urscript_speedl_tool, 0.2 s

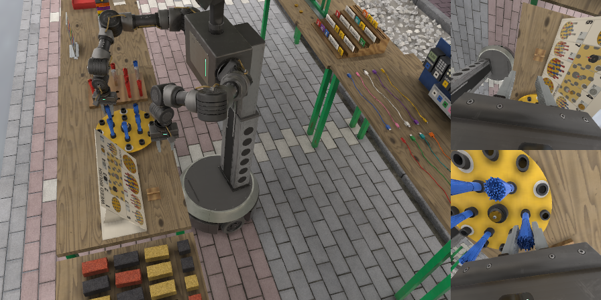R -540 1398 1452, 0 100 0, -100 0 -1, 26. L -195 1220 1063, 0 100 0, -97 0 -25, 42. Base. Camera 2343, 3 75 66, 100 -4 0

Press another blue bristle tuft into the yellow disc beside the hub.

speedl(in_tool([-0.002, 0.001, 0.031, 0.00, 0.00, 0.00]), a=5) # right
rq_move(226) # right
speedl(in_tool([0.000, 0.000, 0.000, 0.00, 0.00, 0.00]), a=5) # left
rq_move(158) # left
set_base([0.000, 0.000, 0.00])
